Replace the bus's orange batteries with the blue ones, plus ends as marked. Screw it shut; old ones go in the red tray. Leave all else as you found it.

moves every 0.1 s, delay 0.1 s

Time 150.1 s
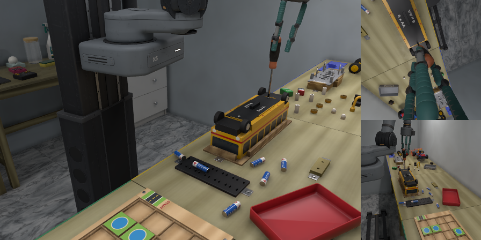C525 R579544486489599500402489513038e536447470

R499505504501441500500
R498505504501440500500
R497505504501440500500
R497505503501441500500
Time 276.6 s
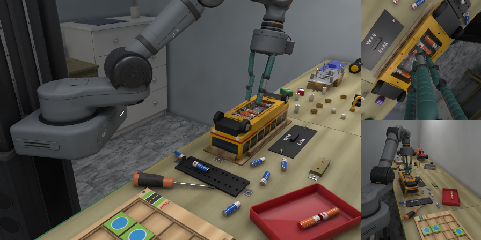C525 R559580464484597481436475428028e517503455

R500501502501498501500
R500500500501500500500
hold
hold
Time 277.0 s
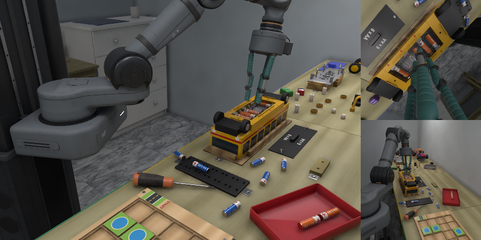C525 R558580465484597480439474425028e517503457

R500504499
R499509498
R498514497
R497517497
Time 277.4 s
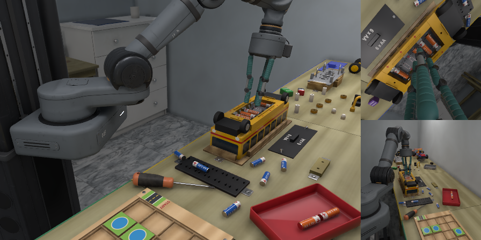C525 R558583465483597480439474425028e517503456

R497515497
R498511498
R499506499
R500504499
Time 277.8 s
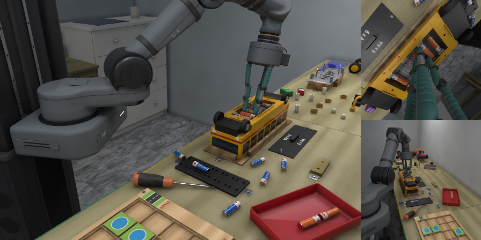C525 R557589463484597480438474426028e517503456

hold
hold
R500502500500500500472
hold
hold
